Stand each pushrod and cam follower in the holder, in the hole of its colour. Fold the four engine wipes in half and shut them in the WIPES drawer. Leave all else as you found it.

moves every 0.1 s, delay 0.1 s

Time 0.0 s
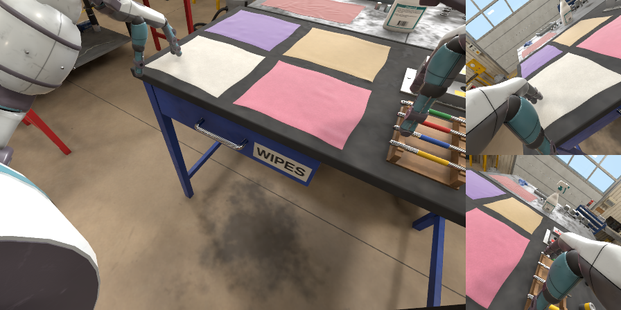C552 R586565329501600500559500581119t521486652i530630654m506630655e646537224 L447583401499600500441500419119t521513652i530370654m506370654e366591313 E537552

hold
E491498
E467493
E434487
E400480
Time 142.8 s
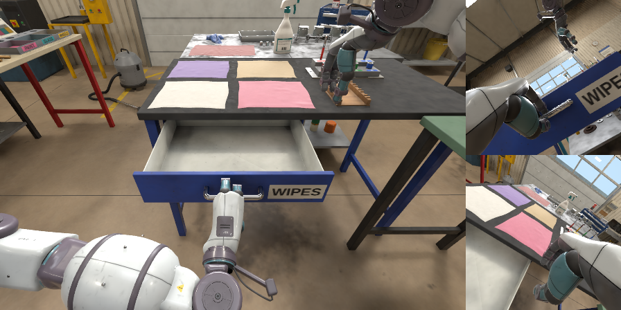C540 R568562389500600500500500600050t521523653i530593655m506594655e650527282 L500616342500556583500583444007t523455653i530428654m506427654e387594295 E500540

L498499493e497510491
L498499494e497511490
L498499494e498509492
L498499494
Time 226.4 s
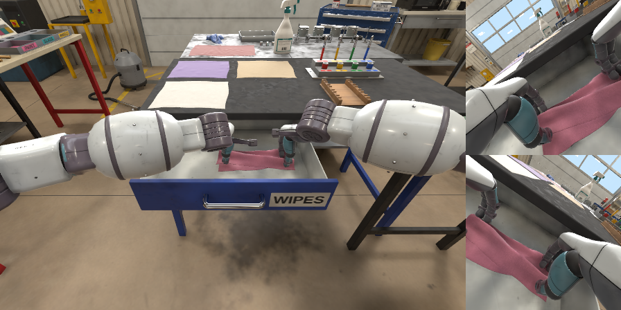C540 R547626394500600502499498600027t522535653i530581655m506582654e638555294 L494624399500598520500520402036t521472653i530415655m506414654e392566310 E500540

Rt500504500i500495500m500496500 Lt500497500i500505500m500505500
Rt500504500i500495500m500496500 Lt500497500i500505500m500505500
Rt500504500i500495500m500495500 Lt500497500i500505500m500505500
Rt500505500i500495500m500495500 Lt500496500i500505500m500505500
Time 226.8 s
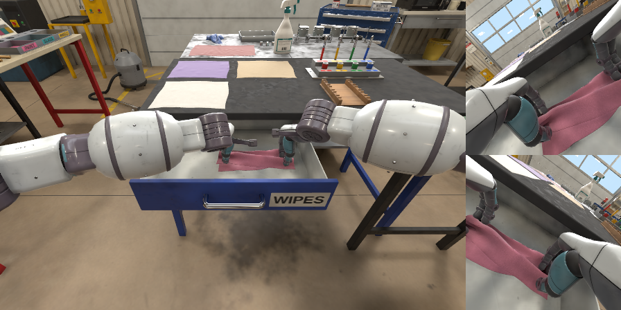C540 R547626394500600502499498600018t522539653i530576655m506578654e638555294 L494624399500598520500520402029t521469653i530420655m506420654e392566310 E500540

Rt500505500i500495500m500495500 Li500506500m500505500
Rt500505500i500494500m500495500 Lt500496500i500506500m500505500
Rt500505500i500494500m500495500 Lt500496500i500506500m500505500
Rt499505500i500494500m500495500 Lt500496500i500506500m500505500
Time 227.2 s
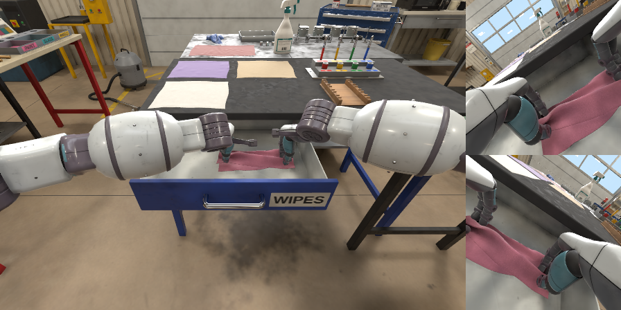C540 R547626394500600502499498600007t522544653i530570655m506572654e638555294 L494624399500598520500520402019t522465653i530427655m506426654e392566310 E500540

Rt499505500i500494500m500495500 Lt500496500i500506500m500505500
Rt500505500i500493499m500495500 Lt500496500i500506499m500505500
Rt500507500m500495500 Lt500495500i500507499m500505500
Rt500503499i500495499m500494500 Lt500495500i500507499m500505500
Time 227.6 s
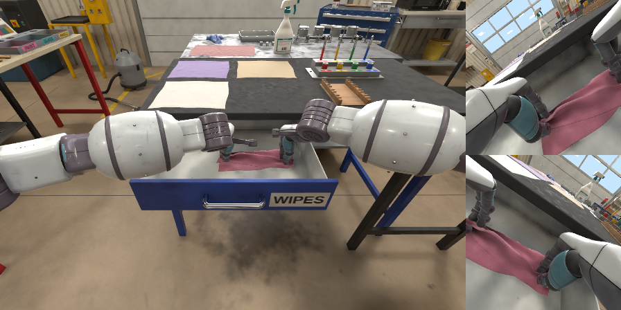C540 R547626394500600502499498600000t521546654i530566656m506567655e638555294 L495624399500598520500520402009t522462653i530433655m506432654e392566310 E500540

Rt500511497i499492497m500497498 Lt500494500m500505500
Rt502523492i499484494m501493496 Lt500493500m500505500
Rt503533487i498478491m501491494 Lt500492498i499507498m500502499
Rt504536485i498476489m501489494 Lt502481494i499513495m501506497
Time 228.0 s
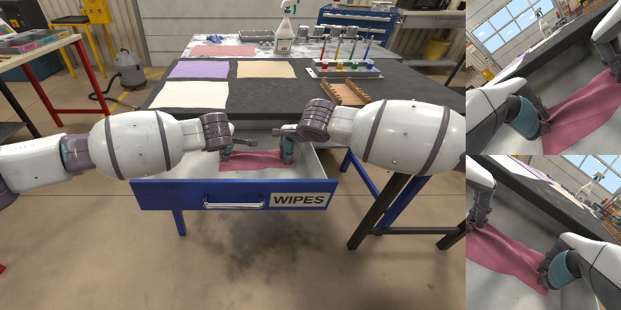C540 R547626394500600502499498600000t521547655i530565656m506565655e638555294 L495624399500598520500520402002t521459654i530437655m506437655e392566310 E500540

Lt503471489i499520492m501509495
Lt504468488i499522490m501510495
hold
hold
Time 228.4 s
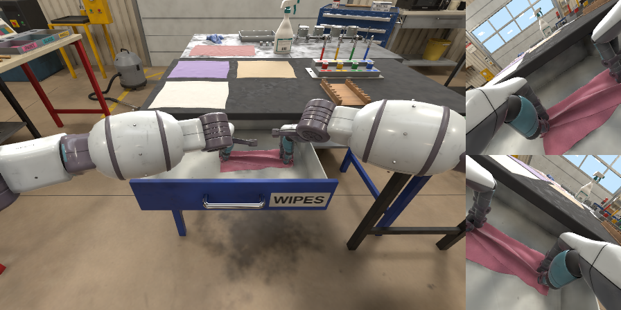C540 R547626394500600502499498600000t520548654i530565656m506565655e638555295 L495624399500598520500520402000t520456653i526437655m506440654e392566310 E500540

hold
Li500522490
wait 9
Lm500507496
hold
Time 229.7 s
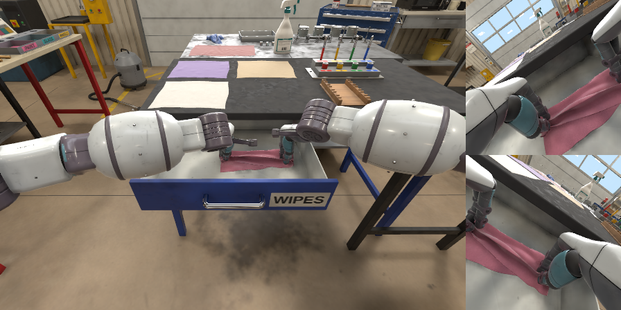C540 R547626394500600502499498600000t520548654i530565656m506565655e638555294 L494624399500598520500520402000t522456654i531437655m506441653e392566310 E500540

hold
hold
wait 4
R500498500 L500498500
R500495499501500500500 L500495500
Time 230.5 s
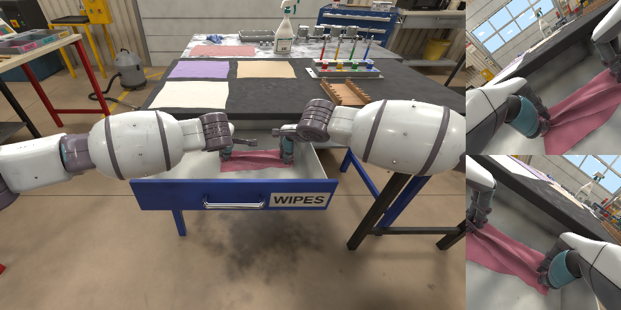C540 R547626394500600502499498600000t520548654i530565656m506565655e638555294 L495624399500598520500520402000t522456654i531437655m505443652e392566310 E500540

R500489499502500500500 L501490499501499500500
R500484499503500500500 L501485498
R500480499504500500500e504491497 L501481497e497489501
R500479499505500499500 L500479496e496487501
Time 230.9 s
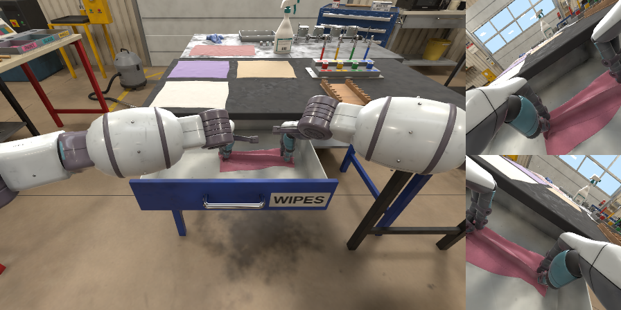C540 R547621394500600505499495600000t520548654i530565656m506565655e639554293 L495620399499598521501521402000t522455654i531437655m505443652e391565310 E500540

R500477499504500500500 L500478496500500500500e497488501
R500478499504500500500 L500478496e497489501
R501477499504500500500 L500478496e496489500
R500478498504500500500 L500479496e497491500
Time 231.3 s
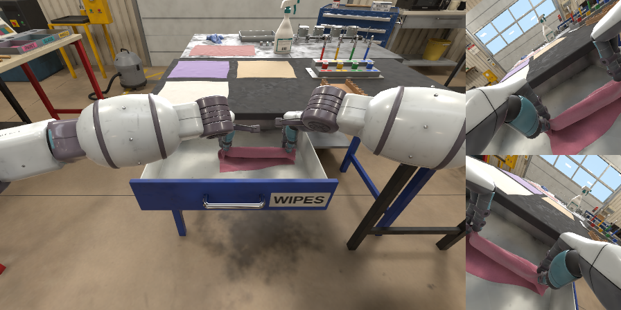C540 R547611394500599512500488599000t520548654i530565656m506565655e641550292 L495611397500598521501521402000t522455654i531437655m505443652e390560310 E500540

R500477499504500500500 L500479496e498489501
R500478499503500500500 L500480496
R500481500503500500500 L500482497
R500486500503500500500 L500485497
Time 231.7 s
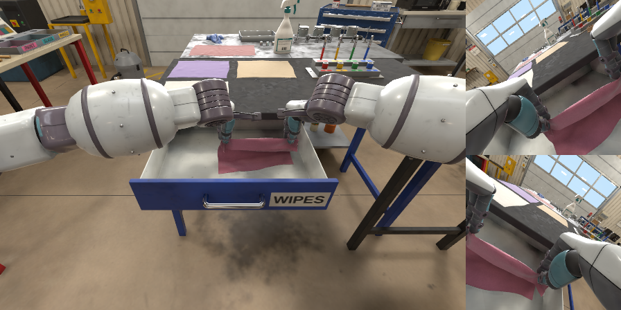C540 R548600394500598518500482598000t520548654i530565656m506565655e643547290 L495600395500598521501521402000t521455654i531437655m505443652e389554311 E500540

R500492500 L500491498
R500494500 L500495499
hold
L500499500
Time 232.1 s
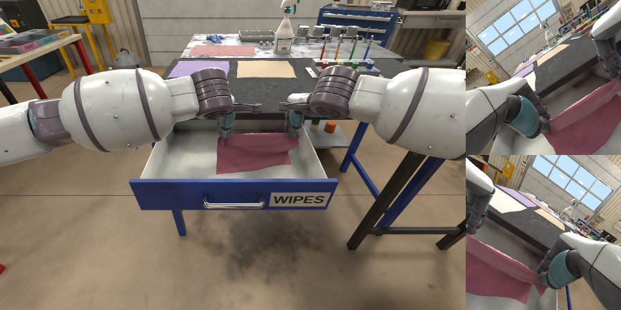C540 R547597394500598520500480598000t520548654i530565656m506565655e644546290 L495597394500598521501521402000t521455654i531437655m505443652e389553311 E500540

hold
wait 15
R500500500501500500500
hold
hold
